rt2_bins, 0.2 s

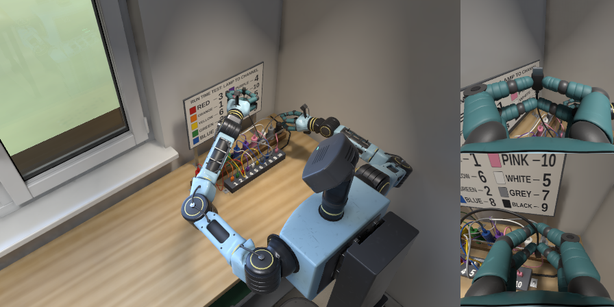R 600 -409 204, 94 18 -29, 19 -98 2, 0, tips 19 -5 131, 19 5 132, -19 7 132, -19 -8 132. L 626 -192 433, 57 -82 0, -82 -57 0, 10, tips 19 13 108, 19 -13 108, -19 -6 109, -19 6 109. Base. Camera -267 610 1294, 55 -45 -70, -64 -77 -2

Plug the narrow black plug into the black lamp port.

0 147 104 126 139 121 113 255 128 128 128 128 128 128 128 128 128 128 128 128 128 128 128 128 128 128 255 128 128 128 128 128 128 128 128 128 128 128 128 128 128 128
